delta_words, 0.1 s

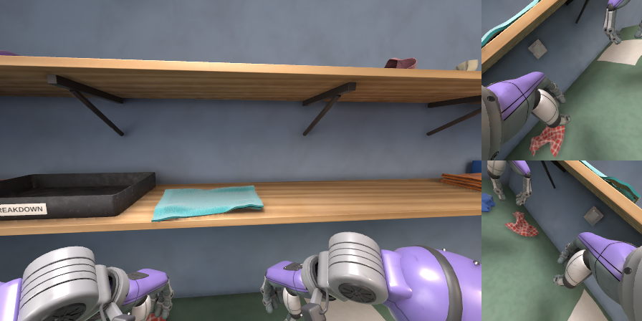R 78 364 344, -6 99 10, -55 -12 83, 26, tips 15 26 124, 21 67 125, 4 67 125, -13 67 122. L -167 364 327, 3 99 12, -28 12 -95, 25, tips 15 -27 124, 21 -67 125, 4 -67 125, -13 -68 122. Base. Head -5 8. Camera 695, 0 14 99, 100 0 0

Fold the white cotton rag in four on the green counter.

R right 12 down 23 away 13 tipnear 1 ccw 4 tipright 1 close 2t500501500i500499500m500499500r500499500 L right 6 down 23 away 12 tipnear 1 cw 2 close 1t500500500i500499500m500500500r500501500 B500500500
